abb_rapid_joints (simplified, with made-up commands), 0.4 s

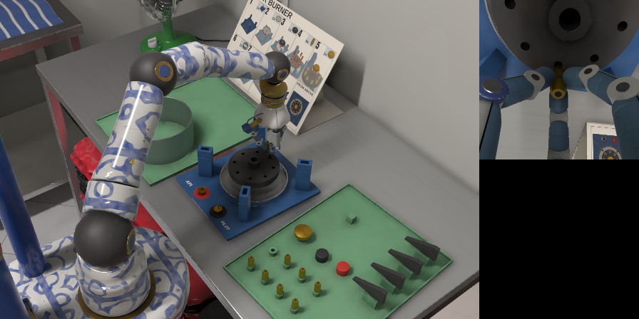R joints -44 55 -47 75 40 67 -75, 595 178 118, 0 1 -100, 35 94 0, 9, tips 0 -13 146, 11 6 146, -11 6 147. Torso joints 582. Base. Camera -149 -734 1175, 42 59 -69, 82 -58 0
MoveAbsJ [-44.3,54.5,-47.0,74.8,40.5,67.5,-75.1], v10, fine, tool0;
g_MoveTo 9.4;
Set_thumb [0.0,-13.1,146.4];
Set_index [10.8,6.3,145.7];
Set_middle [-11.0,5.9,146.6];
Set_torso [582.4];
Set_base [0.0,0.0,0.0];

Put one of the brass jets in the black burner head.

MoveAbsJ [-43.9,55.7,-45.9,75.4,41.1,65.5,-75.5], v50, fine, tool0;
g_MoveTo 0.0;
Set_thumb [0.0,-1.5,140.2];
Set_index [-2.1,-0.7,137.8];
Set_middle [2.5,-4.5,137.5];
Set_base [0.0,-0.2,0.0];
